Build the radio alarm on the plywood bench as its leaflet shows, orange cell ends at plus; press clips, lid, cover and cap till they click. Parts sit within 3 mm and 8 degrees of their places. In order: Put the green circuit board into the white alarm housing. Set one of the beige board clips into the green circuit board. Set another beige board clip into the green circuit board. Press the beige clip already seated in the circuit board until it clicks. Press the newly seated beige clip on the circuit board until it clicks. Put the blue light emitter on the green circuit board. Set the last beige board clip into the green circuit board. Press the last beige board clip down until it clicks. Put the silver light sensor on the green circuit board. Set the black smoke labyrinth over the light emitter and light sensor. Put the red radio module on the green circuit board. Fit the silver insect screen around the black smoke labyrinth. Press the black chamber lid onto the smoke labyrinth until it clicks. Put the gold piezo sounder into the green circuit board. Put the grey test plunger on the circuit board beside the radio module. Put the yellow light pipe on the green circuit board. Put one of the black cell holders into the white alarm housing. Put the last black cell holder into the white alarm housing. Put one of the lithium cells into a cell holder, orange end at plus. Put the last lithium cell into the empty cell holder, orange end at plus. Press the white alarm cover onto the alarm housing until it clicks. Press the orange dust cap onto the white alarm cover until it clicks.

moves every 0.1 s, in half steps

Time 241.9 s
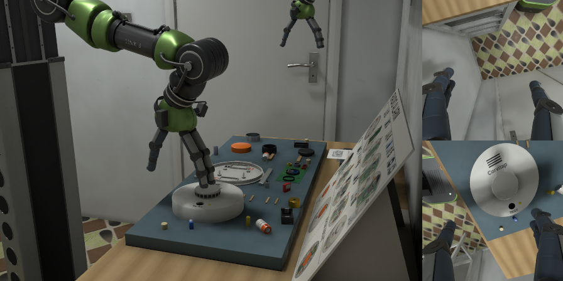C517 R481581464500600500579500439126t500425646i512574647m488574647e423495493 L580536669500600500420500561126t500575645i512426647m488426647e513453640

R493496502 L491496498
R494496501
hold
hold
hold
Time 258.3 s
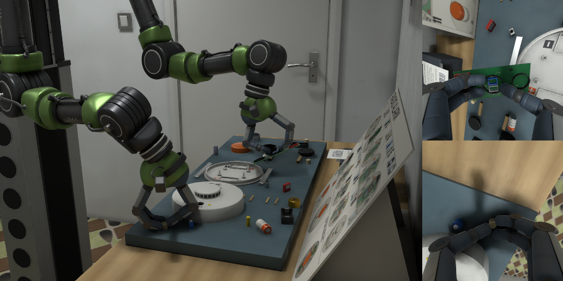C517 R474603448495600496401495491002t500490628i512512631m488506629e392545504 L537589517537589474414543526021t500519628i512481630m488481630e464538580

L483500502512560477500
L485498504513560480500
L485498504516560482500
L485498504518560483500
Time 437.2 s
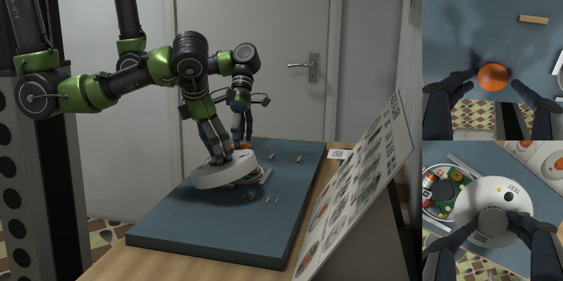C517 R502580489536593492535479409047t500468646i512532647m488532647e406545497 L519595568500600500467500406064t500541645i512460647m488460647e440545602

R505490531458420466500 L498500499500500500500
R506490529455420469500
R504492528453418473500 L498498499
R504492525452418477500
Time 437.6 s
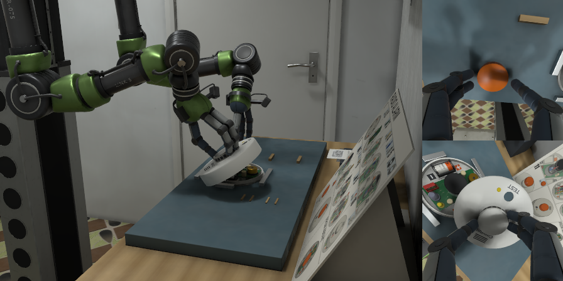C517 R504579494555583491562452438047t500468646i512532647m488532647e401546499 L519595567500600500467500406064t500541645i512460647m488460647e440545602

R502492524450418483500
R503492522451418489500
R506492522450416493500
R505494521450416497500
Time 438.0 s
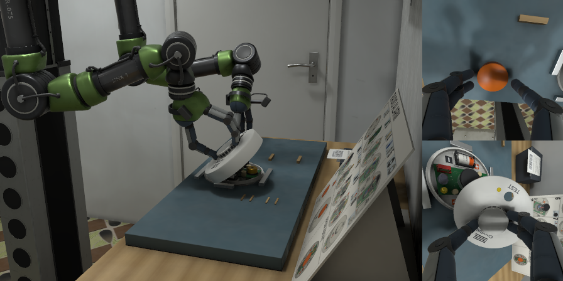C517 R505578497564577497575436483047t500468646i512532647m488532647e398546500 L519595567500600500467500406064t500541645i512460647m488460647e440545602

R506494522449416502500
R506492522449418505500
R506492522448418509500
R506492522449418512500
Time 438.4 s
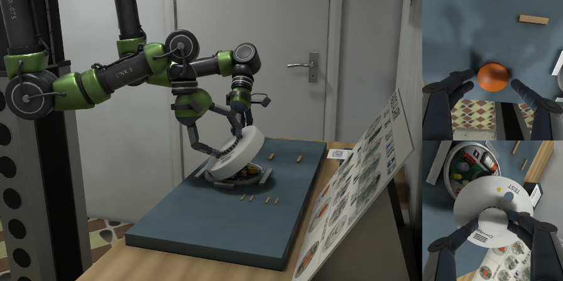C517 R506577501563578505572440534047t500468646i512532647m488532647e400546500 L519595567500600500467500406064t500541645i512460647m488460647e440545602

R508492523450418517500
R508492526451420523500
R511492528453420527500
R510494530455422534500
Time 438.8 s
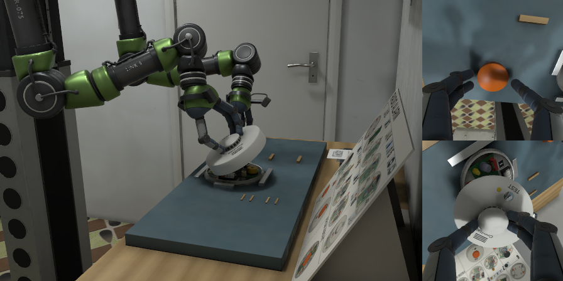C517 R507576504551586508553461575047t500468646i512532647m488532647e406545501 L519595567500600500467500406064t500541645i512460647m488460647e440545602

R513494532457422538500
R514496535461424543500
R515498536464424548500
R516504539472426554500
